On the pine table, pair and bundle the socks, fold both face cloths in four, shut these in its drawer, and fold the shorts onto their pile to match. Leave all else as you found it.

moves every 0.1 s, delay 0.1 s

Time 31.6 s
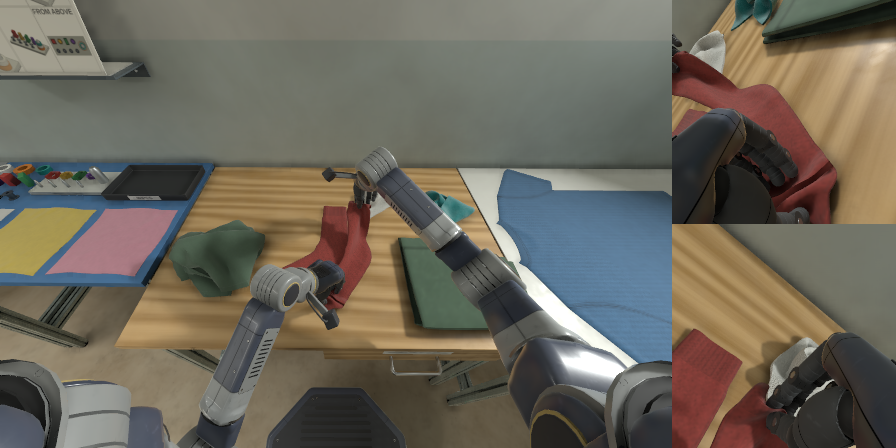C549 R517626383500600500501500600000t514537624i521549625m505549624r488547622l472549609e570599303 L497646319504600504435505424024t514480624i521441625m504441626r487443622l472438609e447633238 E500549

Lt501494500i500505500m500506499r500506500l500506500
Lt500493500i500506500m500506500r500506500l500506500
Lt500491500i500506500m500506500r500505500l501506500
Li500506499m500505500l501506500
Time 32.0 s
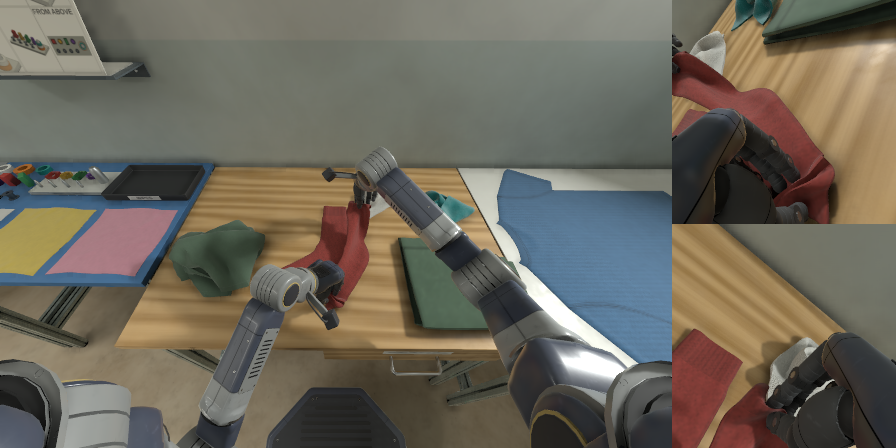C549 R517626383500600500501500600000t514537624i521549625m505549624r488547622l472549609e570599303 L497646319504600504435505424014t515476624i521446626m504448625r487450622l472445610e447633238 E500549

Lt501492500i500505499m500504500
Lt501492500i500503499
Lt501491499
Lt502485496i499506498m500504498
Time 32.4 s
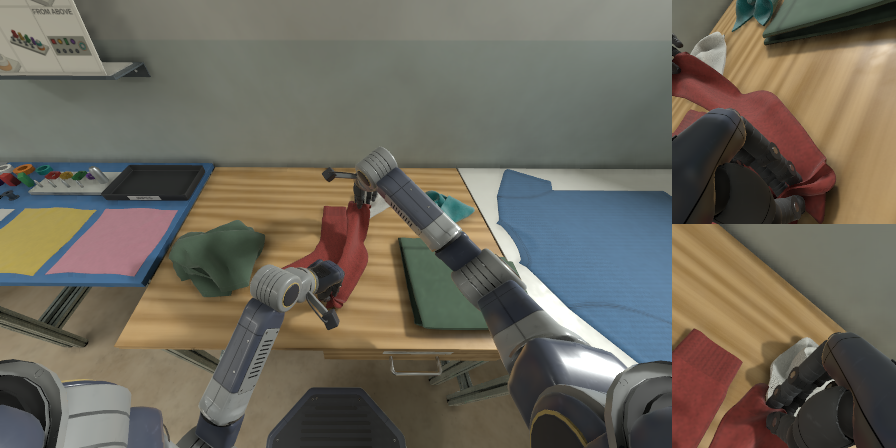C549 R517626383500600500501500600000t514537624i521549625m505549624r488547622l472549609e570599303 L497646319504600504435506424004t514470625i521451625m504452626r487453622l473450610e447633238 E500549

Lt503473490i498514494m501508496
Lt505462482i497521490m501511494
Lm501511494
hold
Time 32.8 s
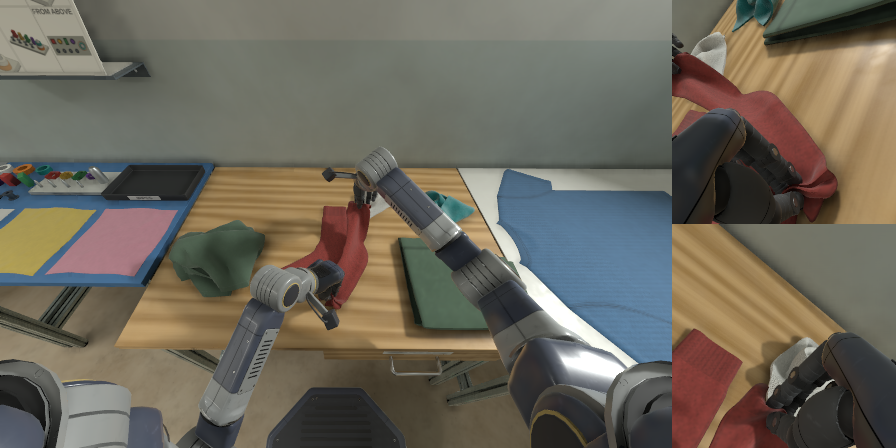C549 R517626383500600500501500600000t514537624i521549625m505549624r488547622l472549609e570599303 L497646319504600504435506424000t515467625i521451625m505453626r487453622l473451610e446633238 E500549

Lt505462482i497520490
hold
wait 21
R500499499 L499498499500501501500
R500498499 L498491499500503501500
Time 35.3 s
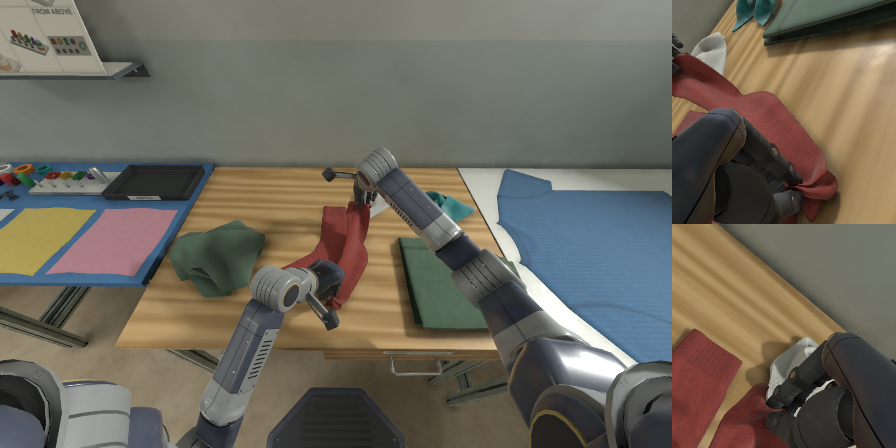C549 R517626383500600500501500600000t514537624i521549625m505549624r488547622l472549609e569599303 L497646319504600504435506424000t514467625i521451625m503453626r487453622l473451610e446633238 E500549

R499497499 L497481500500506500500
R499496499 L496474500500508500500
R498496499 L494473501500509500500
R497497499 L491475501500510500500e532496519
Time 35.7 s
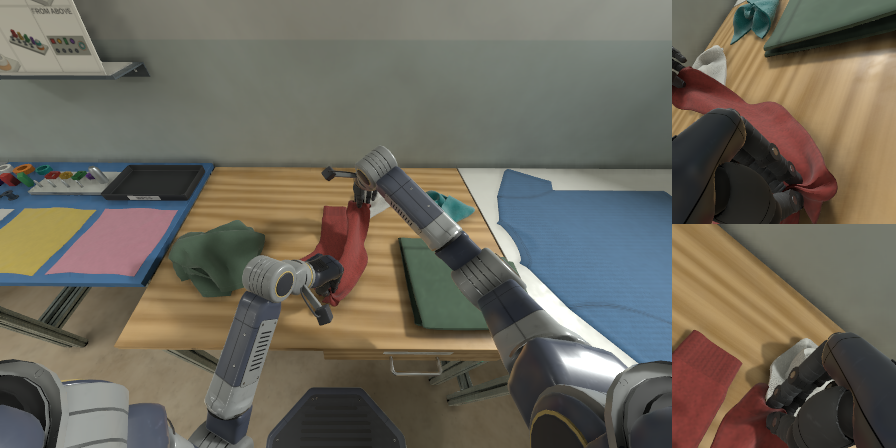C549 R517625383500600500501500600000t514537624i521549625m505549624r488547622l472549609e569599303 L496638319504600504428505431000t515466625i522451625m503453626r487453622l473451610e456633243 E500549

R496497499 L487477502500510500500
R495497499 L483479503500510500500
R493497498 L477481505500509500500
R492498498 L476484506499509500500
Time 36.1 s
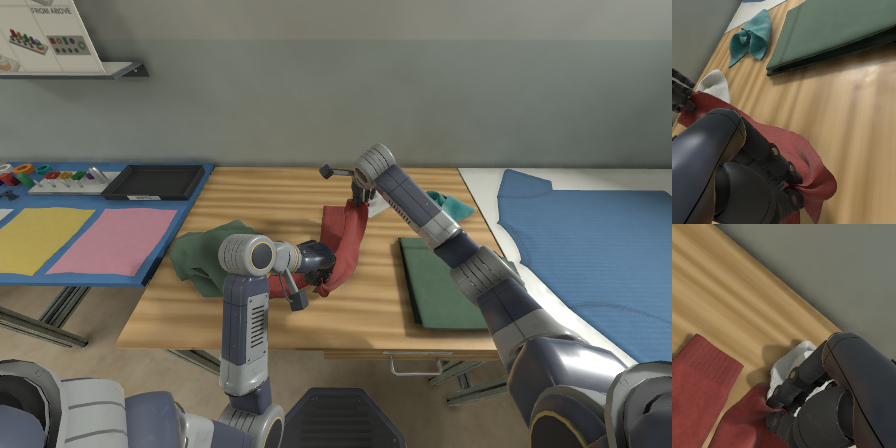C549 R515624383500600500501500600000t514537624i521549625m505549624r488547622l472549609e568598304 L490629320505600504419506441000t515466625i522451625m503453626r487453622l473451610e465631250 E500549

R494498498 L480489504499507500500
R496498499 L486493502500504500500
L492497501500502501500
hold
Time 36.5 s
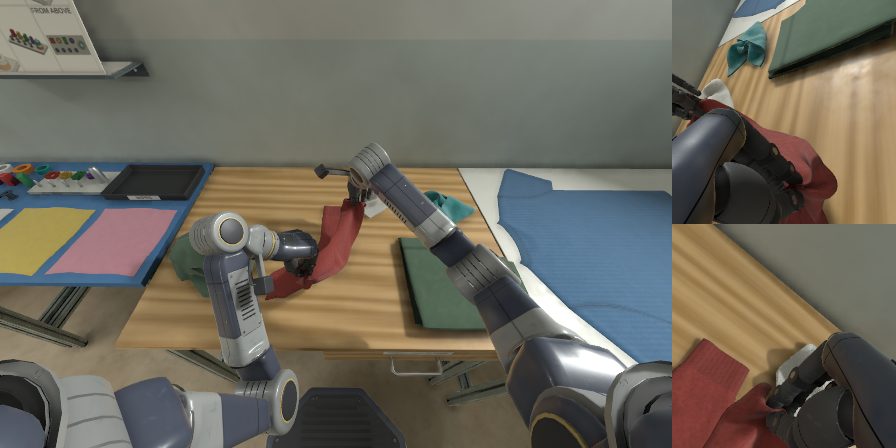C549 R513623383500600500501500600000t514537624i521549625m505549624r488547622l472549609e567598305 L481623323505600503414506450000t515466625i522451625m503453626r487453622l473451610e470627261 E500549

hold
hold
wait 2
R498502499 L498501500
R496504501 L496504501
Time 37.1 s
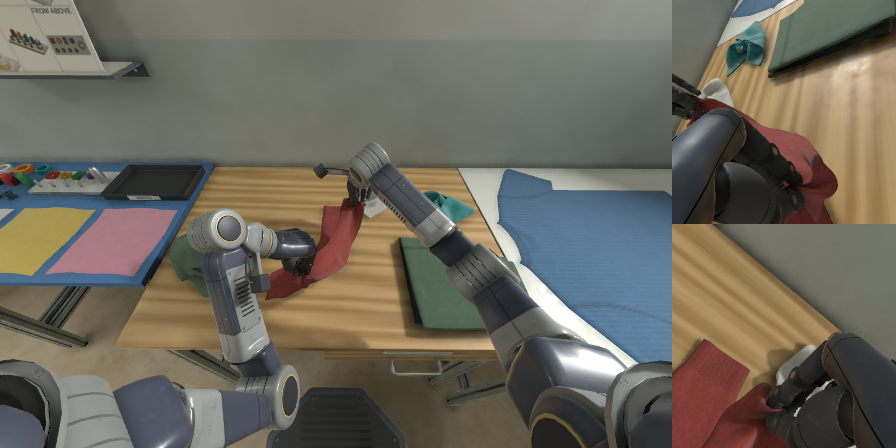C549 R513623383500600500501500600000t514537624i521549625m505549624r488547622l472549609e567598305 L481623323505600502413505450000t515466625i522451625m503453626r487453622l473451610e470627261 E500549

R492507503 L493508503
R490510505 L490511505
R489512505 L489512505
R489512504 L489512505
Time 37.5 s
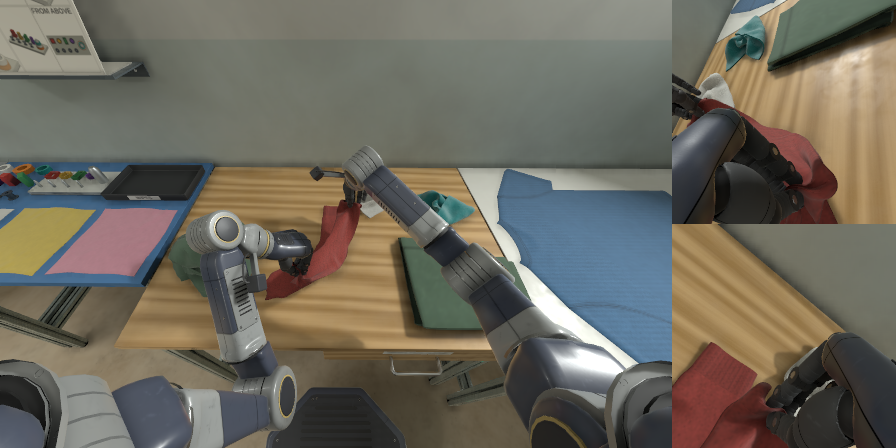C549 R509627385500600500501500600000t514537624i521549625m505549624r488547622l472549609e563598305 L477627325505600502413505450000t515466625i522451625m503453626r487453622l473451610e468628260 E500549

R490512504 L489513505
R490513504 L490513504
R490514503 L491514504
R491514503 L491514504
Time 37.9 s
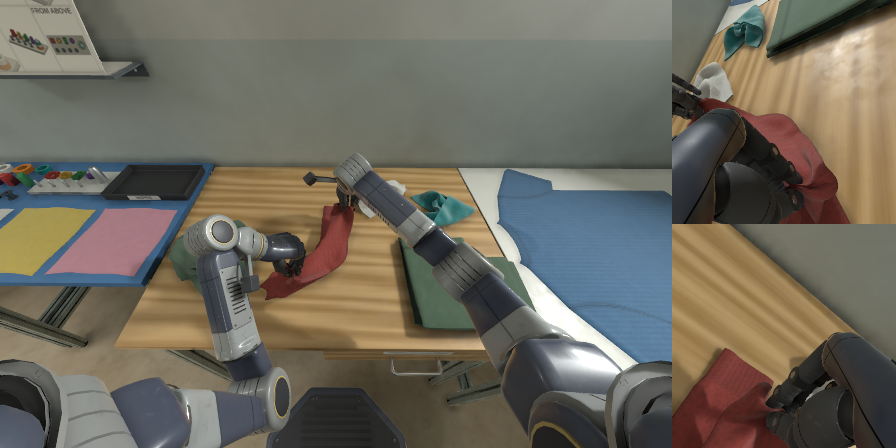C549 R505633387500600500501500600000t514537624i521549625m505549624r488547622l472549609e560598306 L473633327505600502413505450000t515466625i522451625m503453626r487453622l473451610e466629260 E500549

R491514503 L491514503
R492514503 L491514503
R492514502 L492514503e499500498
R493513502 L493514503e500500498
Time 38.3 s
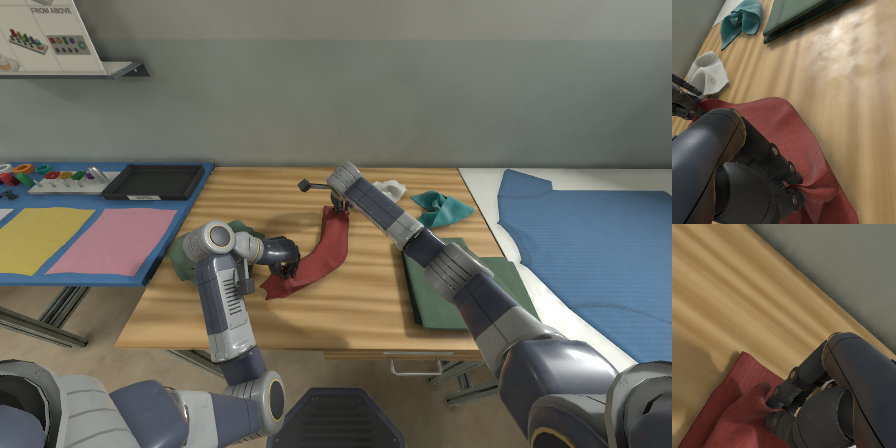C549 R500640389500600500501500600000t514537624i521549625m505549624r488547622l472549609e555598306 L469640329505600502413505450000t515466625i522451625m503453626r487453622l473451610e464630258 E500549

R495510501 L495511502
R497506500 L496507500
R498503499
L500500499
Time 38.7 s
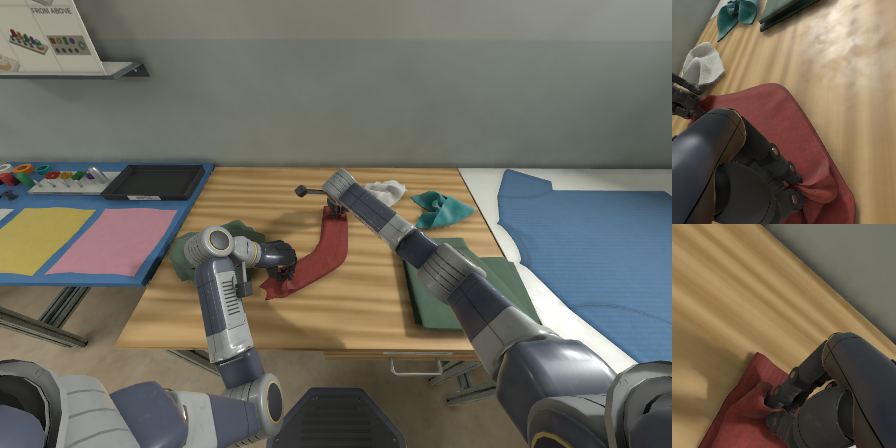C549 R498644389500600500501500600000t514537624i521549625m505549624r488547622l472549609e553599305 L467644330505600502413505450000t515466625i522451625m503453626r487453622l473451610e463630257 E500549

hold
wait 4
Rt504529487i498485493m499496498r500503500l499503500 L500500499t504467485i498516492m502506496r500497500l499497501
R501499500t502509496i500503500m499511501r499514502l497512502 L499500499t501489495i500496500m500489500r499486502l496486502
R501499501t501484501i500525502m499524502r498530501l498525502 L498500498t500515500i500473502m500470500r498469501l497473502
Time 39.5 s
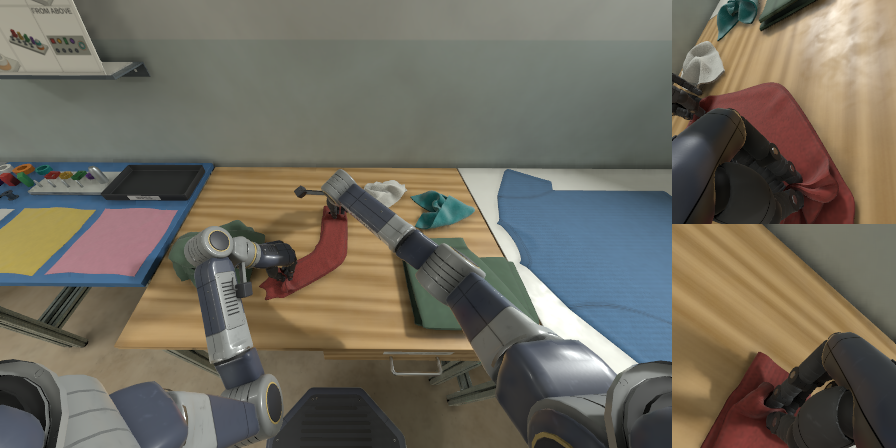C549 R498645389500600500501500600000t515537624i521549625m505549624r488548622l472550609e553599305 L467645330504600502413505450000t515466625i521450626m504453626r487452622l473450610e463630257 E500549

R500499502t500474501i500530500m500527501r499531500l501531499 L497500497t500528501i501469500m500470501r499469500l501467499
R500499502t500471502i499527499m500518500r501521498 L497499497t500530501i499475499m501479499r501481499l503478498
R500499502t500485500m500512499 L497499497t500516500i500486498m500487499r502490498
R501500502 L497500497t500504499i500495499m500494499r501495499l501496499
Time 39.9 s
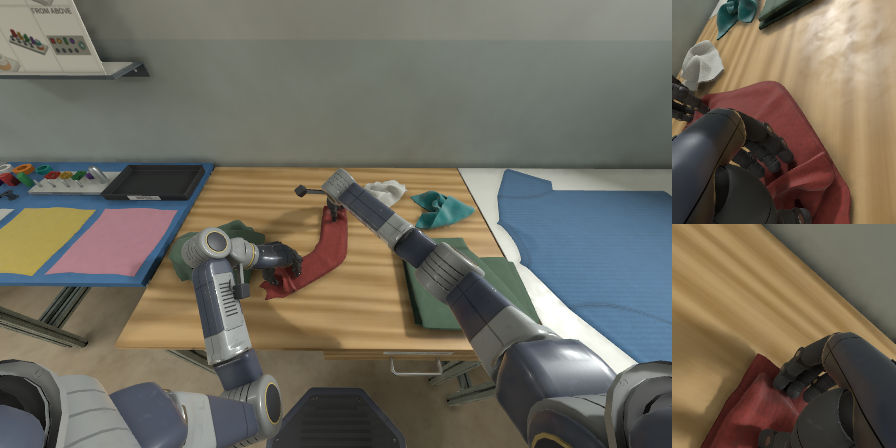C549 R498645390500600500500500600045t515516625i522577626m504575626r486580623l471581610e552598306 L466645329505600502413505450051t515487625i521421626m504422626r486420623l471417611e463630256 E500549

R501499502i500501500m500504500 L497500497
R500499502 L497500498m500499500
R500499502t500501500 L496499498
R500500502 L496499497
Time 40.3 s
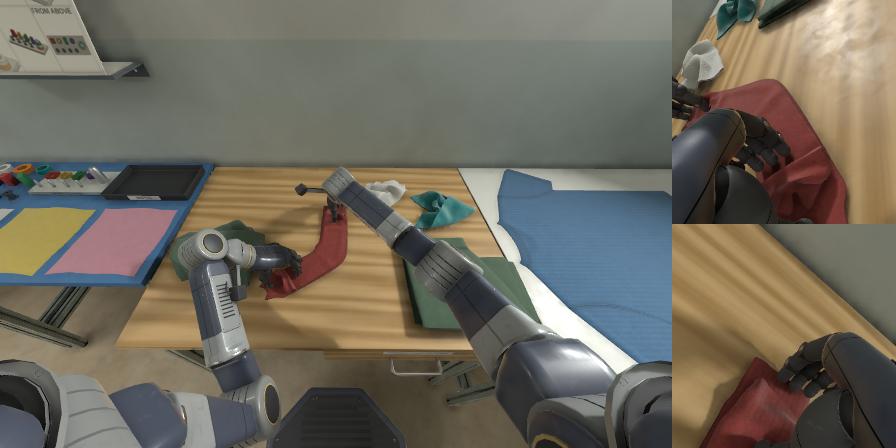C549 R498645392500600500500500600056t515511624i521582625m504582625r487582622l472584609e551597306 L464645329505600502413505450060t515491624i521416625m504416625r487415622l472413610e462631256 E500549

R500500502 L497500497
R501499502 L497500497
R501499502 L497500497
R500499501 L497500497
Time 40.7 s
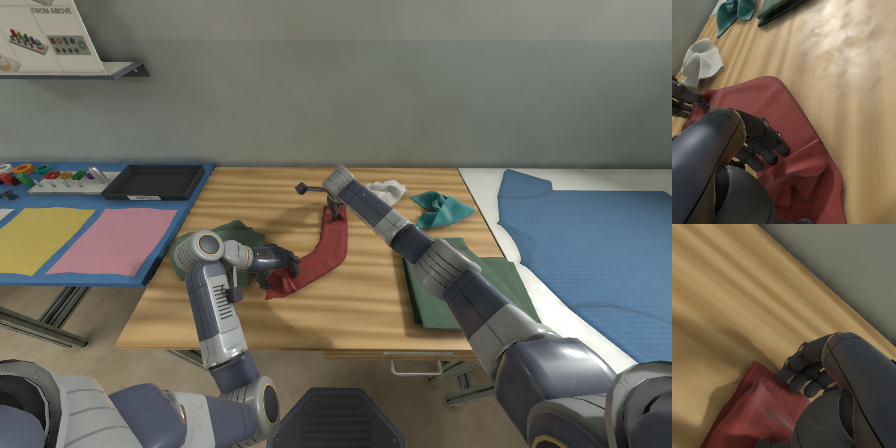C549 R498645393500600500501500600055t515512624i521582625m504582625r487582622l472584609e551596307 L462645328505600502413505450060t515491624i521416625m504416625r487415622l472413610e462631256 E500549

R500499501 L497500497
R500500502 L497499497
R500500502 L497499498
R501499501 L498500498
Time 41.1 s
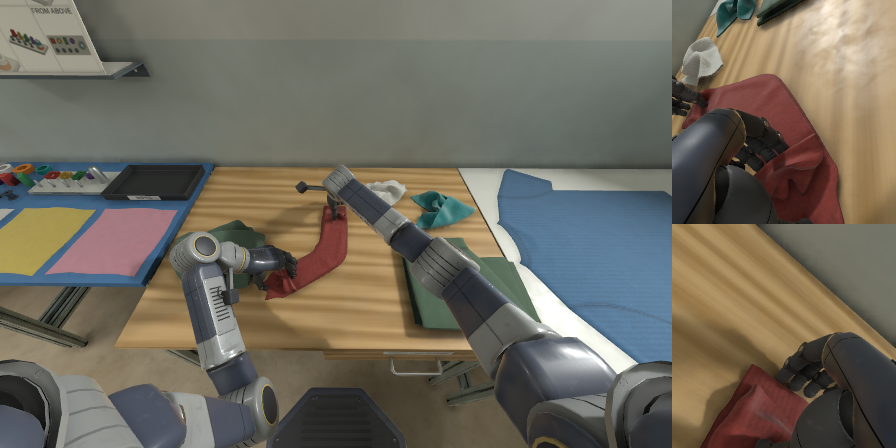C549 R498645394500600500501500600055t515512624i521582625m504582625r487582622l472584609e550596307 L461645327505600502413505450060t515491624i521416625m504416625r487415622l472413610e461631255 E500549

R501499500 L499500498
hold
hold
hold
R501495499 L500495499
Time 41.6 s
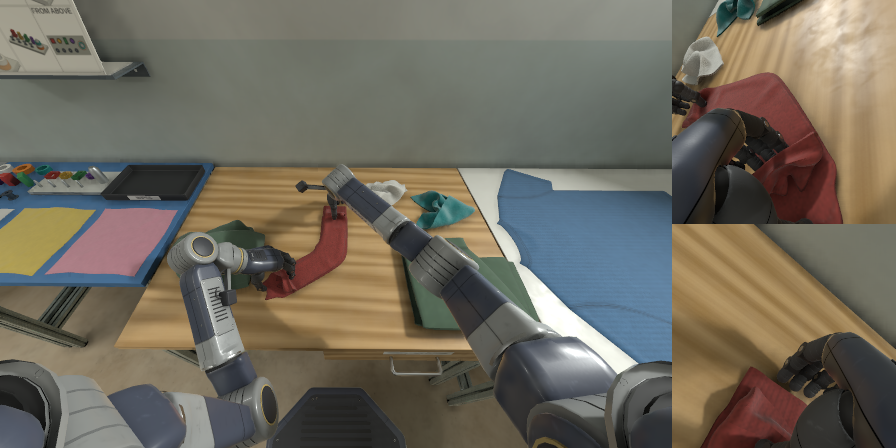C549 R498645395500600500501500600055t515512624i521582625m504582625r487582622l472584609e549595308 L460645327505600502413505450061t515491624i521416625m504416625r487415622l472413610e461631255 E500549

R501489499 L500489499
R500482499 L499482498
R500478499e502491505 L499478498
R501480499e503491505 L499481498
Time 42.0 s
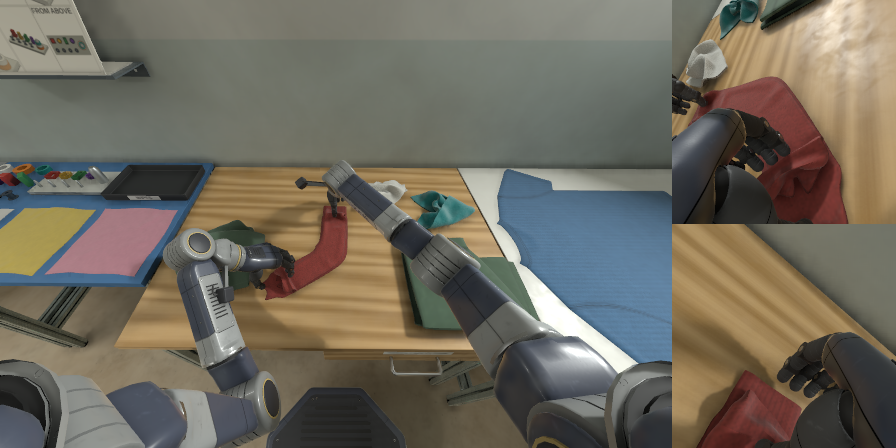C549 R498639395500600500500500600055t515512624i521582625m504582625r487582622l472584609e550593309 L460639326505600502413505450061t515491624i521416625m504416625r487415622l472413610e463630260 E500549

R500486499 L499487498
R500493499 L500493499
hold
hold
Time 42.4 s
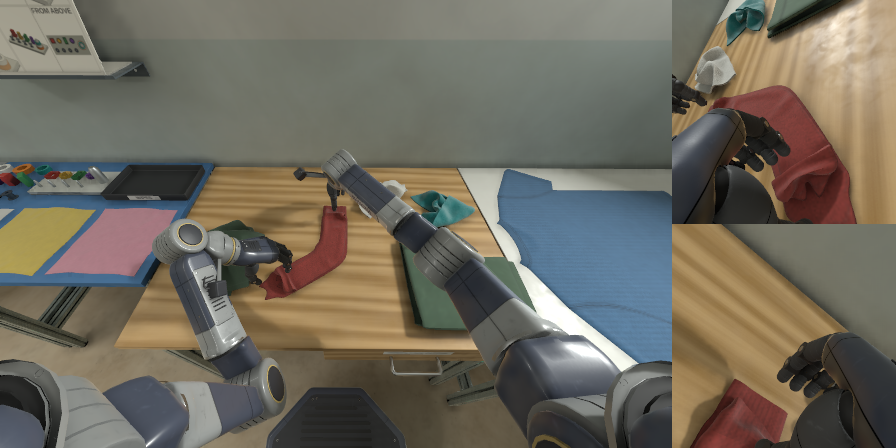C549 R498635395500600500500500600055t515512624i521582625m504582625r487582622l472584609e551592309 L459635326505600502413505450061t515491624i521416625m504416625r487415622l472413610e464629262 E500549

hold
R507495496 L502500500t500506500i500494500m500494500r500494500l501496499
R515491492 L505501501
R526487486 L508502503l500496499
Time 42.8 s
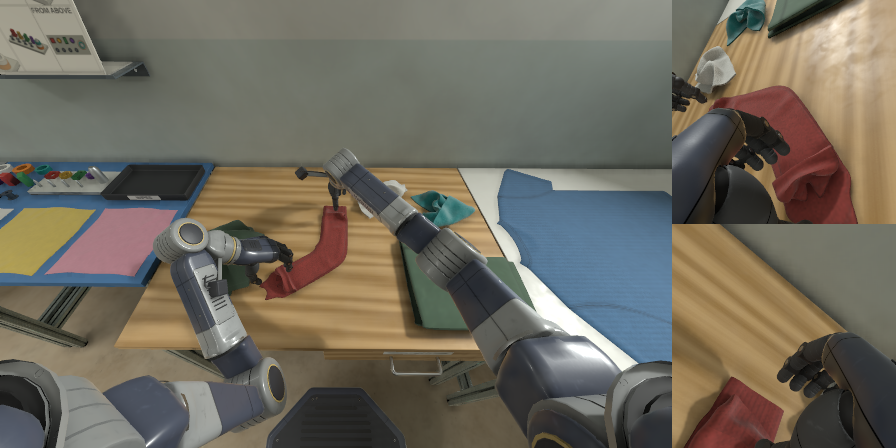C549 R500633394500600500501500600055t515512624i521582625m504582625r487582622l472584609e552592309 L460635326505600502413505450066t515494624i521412625m504413625r487412622l473410609e464629262 E500549

R534484481 L510503504500500501500
R536483477 L510503503
R535485474e533511486 L508503502500500501500
R533487471499497499500 L504504501
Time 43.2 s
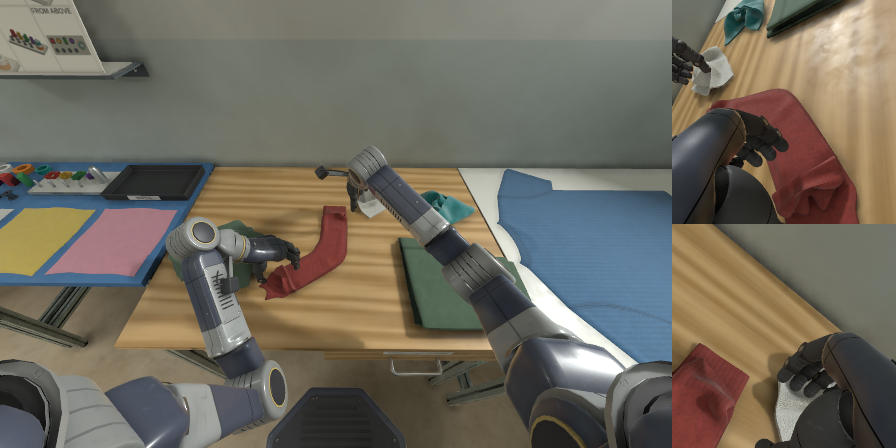C549 R515626386500600501501499600055t515512624i521582625m504582625r487582622l472584609e565598305 L464636328504600502413504450072t515497624i521410625m504410625r487409622l472408608e464629262 E500549

R531489469499495499500 L501505500
R529491466499493500500 L500506499
R528493464499491500500 L500506499
R527493461499491500500 L500506499
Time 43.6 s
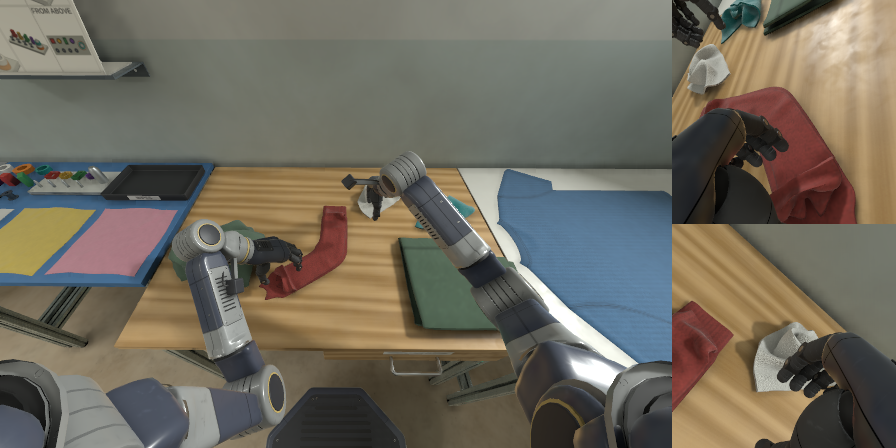C549 R528622372500600501492499600055t515512624i521582625m504582625r487582622l472584609e578604296 L464639328503600502413503450072t515497624i521410625m504410625r487409622l472408608e464629260 E500549

R525494459499491500500e522514470 L500506499
R522495458499492500500e519513469 L499507499
R519497459499492500500e514514470 L499507499
R513498467499493499500e509511476 L500505499
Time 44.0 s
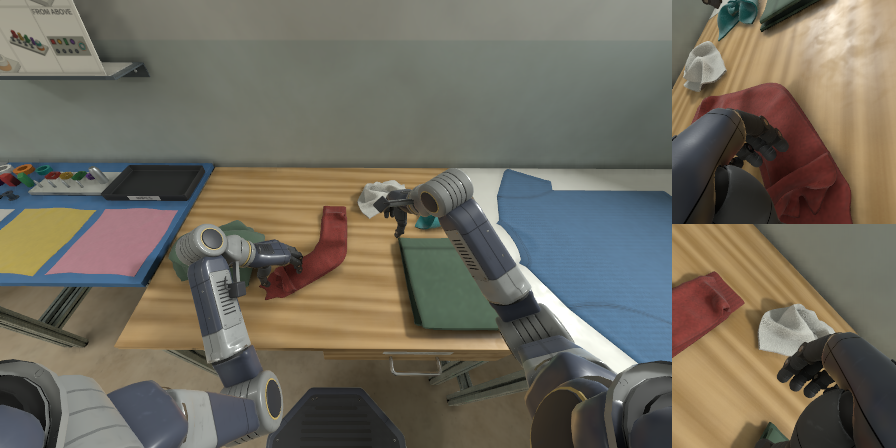C549 R539620354500600501480499598055t515512624i521582625m504582625r487582622l472584609e588611282 L464642329503600502413504450072t515497624i521410625m504410625r487409622l472408608e463630258 E500549

R508499477499496499500e504507484 L500503499
R503500488499498500500e502503492
hold
hold
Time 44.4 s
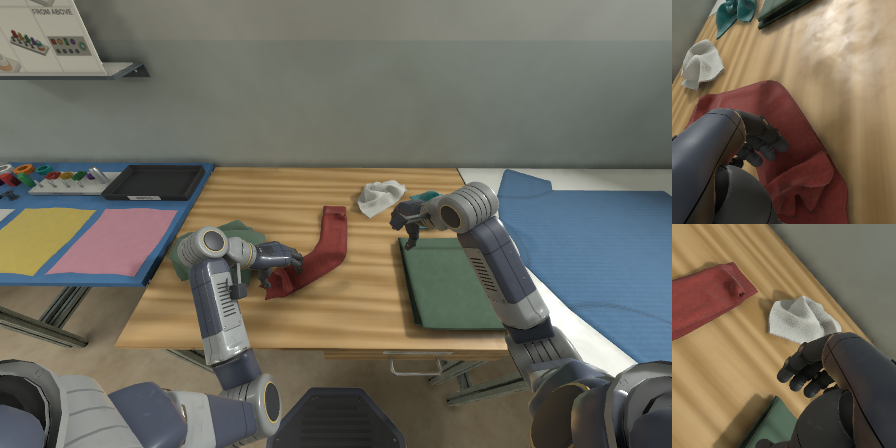C549 R542620346500600500475500597055t515512624i521582625m504582625r487582622l472584609e590615274 L464643329503600502413504450072t515497624i521410625m504410625r487409622l472408608e462631257 E500549

hold
R500499499 L500501499
L500504499
L500506499
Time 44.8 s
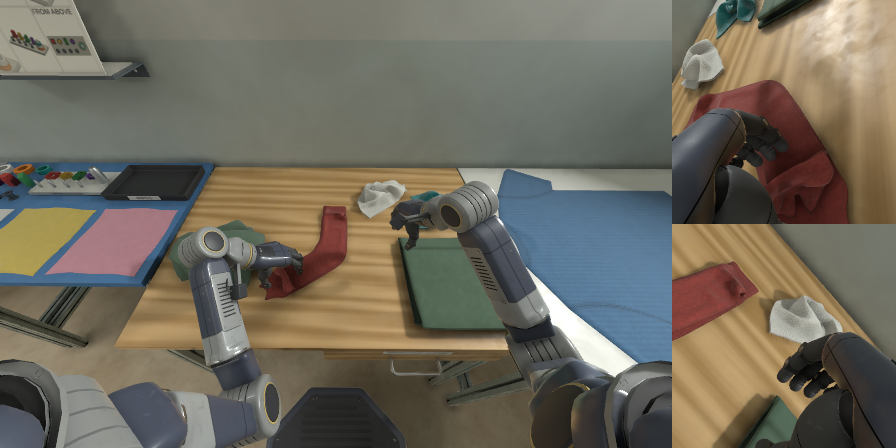C549 R542620346500600500475500597055t515512624i521582625m504582625r487582622l472584609e590615274 L464644329503600502413504450072t515497624i521410625m504410625r487409622l472408608e462631257 E500549

L499507499
L499506500
L500504499
hold
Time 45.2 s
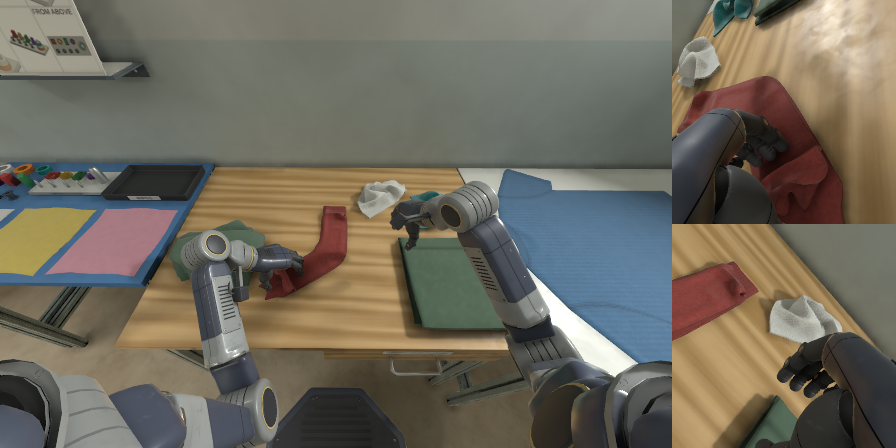C549 R543619346500600500475500597055t515512624i521582625m504582625r487582622l472584609e590615274 L464646329503600502413504450072t515497624i521410625m504410625r487409622l472408608e461631255 E500549

L499502499
hold
Lm500499500
Lt500493500i500504500m500504500r500504500l500504501
Li500505500m500505500l500505501
Li500505500r500505500l500506501
Lt500493500i500505500m500505500r500505500l500505500
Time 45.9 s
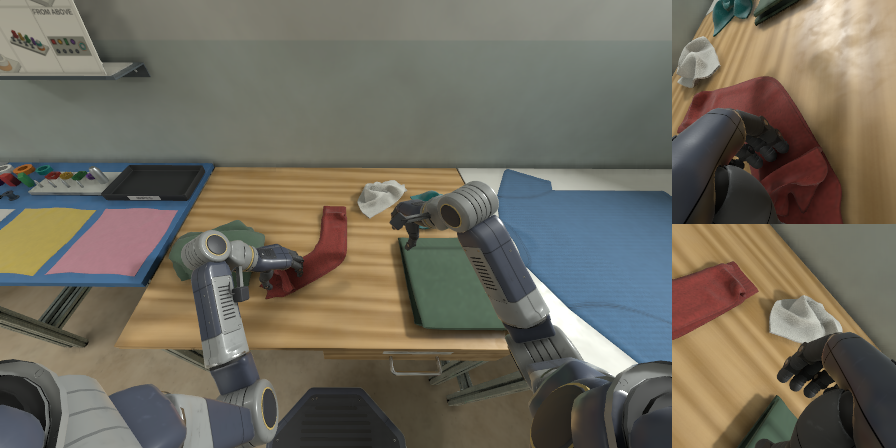C549 R542620346500600500475500597055t515512624i521582625m504582625r487582622l472584609e590615274 L464646329503600502413504450067t515494624i521412625m504412625r487412622l472412609e461631255 E500549

Li500505500m500505500r500505500l500504500
Lt500494500i500505500m500505500r500505500l500504500
Lt500495500i500505500m500505500r500505500l500504500
Lt500495500i500505500m500505500r500505500l500504500
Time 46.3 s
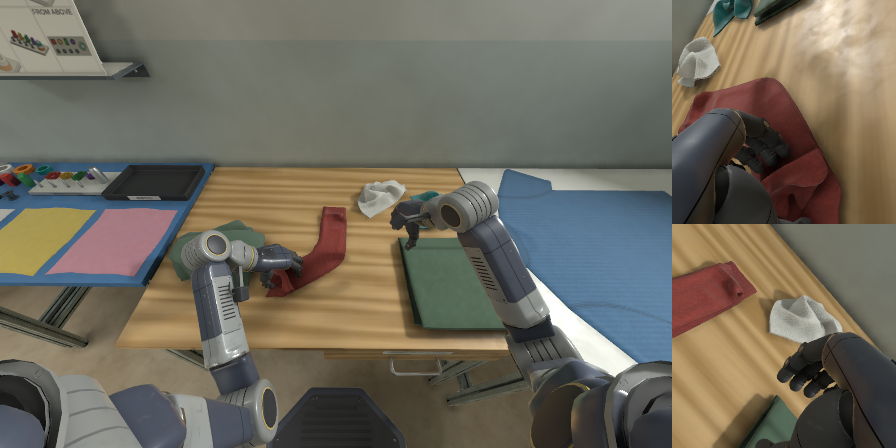C549 R542620346500600500475500597055t515512624i521582625m504582625r487582622l472584609e590615274 L464646329503600502413504450057t515489624i521417625m504417625r487418622l472418609e461631255 E500549

Lt500495500i500505500m500505500r500505500l500504500
Lt501495500i500505500m500505500r500505500l500504500
Li500505500m500505500r500506500l500504500
Lt501496500i500505500m500504500r500506500l500504500
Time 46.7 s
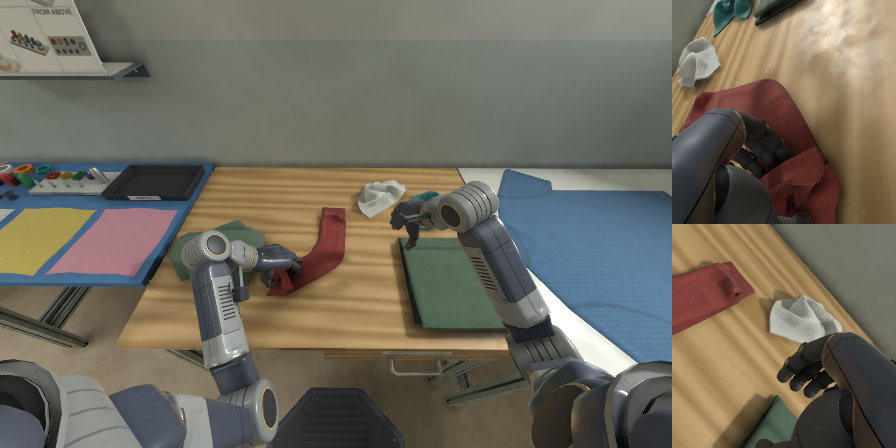C549 R542620346500600500475500597055t515512624i521582625m504582625r487582622l472584609e590615274 L464646329503600502413504450047t515484624i521423625m504423625r487425622l472424609e461631255 E500549

Lt500496500i500505500m500504500r500506500l500504500
Li500505500m500504500r500506500l500504500
Lt500496501i500505500m500504501r500506500l500505500
Lt500496501i500505500m500504501r500506500l500505500
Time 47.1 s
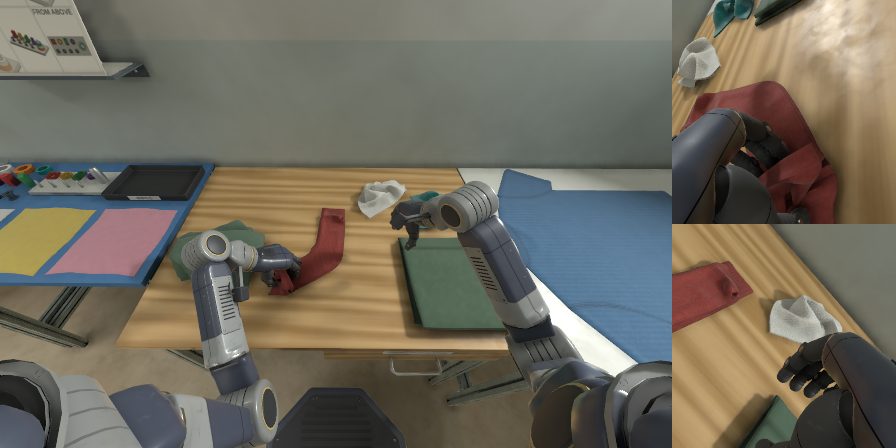C549 R542620346500600500475500597055t515512624i521582625m504582625r487582622l472584609e590615274 L464646329503600502413504450039t515481624i521428625m504428625r487433622l472429609e461631255 E500549

Lt500496500i500505500m500505500r500506500l500505500
Lt500494500i500506500m500506500r500506500l500506500
Lt500494500i500506500m500506500r500506500l500506500
Lt500494500i500506500m500505500r500506500l500506500
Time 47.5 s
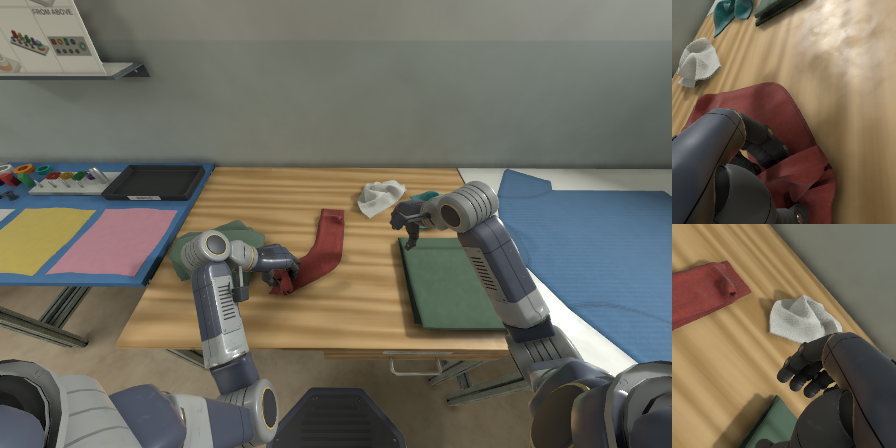C549 R542620346500600500475500597055t515512624i521582625m504582625r487582622l472584609e590615275 L464646329503600502413504450031t515478625i521432626m504432625r487439622l472434609e461631255 E500549

Lt500494500i500506500m500505500r500506500l500506500
Lt501494500i500507500m500505500r500506499l500506500
Lt501494500i500507500m500505500r500506499l501506500
Lt500494500i500508499m500505500r500506500l501506500
